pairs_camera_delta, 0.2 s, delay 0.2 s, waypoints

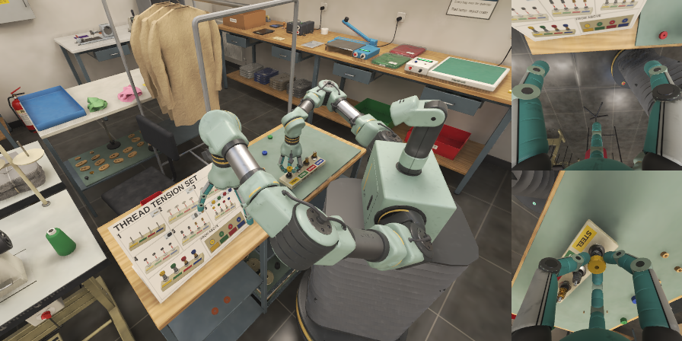R 153 -9 1178, 3 75 66, -80 -38 47, 24, tips 0 -20 146, 18 10 146, -17 11 147. L -69 88 722, 3 75 66, 33 -63 71, 142, tips 0 82 147, 71 -41 147, -71 -41 147. Base. Camera 1664, -3 -75 -66

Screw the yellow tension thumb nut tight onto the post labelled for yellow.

R: position x=+0 y=+1 z=+0 rotation rx=+0.9 ry=+27.7 rz=+24.1 grip=-17 thumb thumb_x=+0 thumb_y=+8 thumb_z=-4 index index_x=-13 index_y=-6 index_z=-6 middle middle_x=+11 middle_y=-9 middle_z=-6 | L: position x=+0 y=+0 z=+0 rotation rx=+0.2 ry=+0.1 rz=+0.1 | base forward=+0 left=+0 turn_left=+0.0
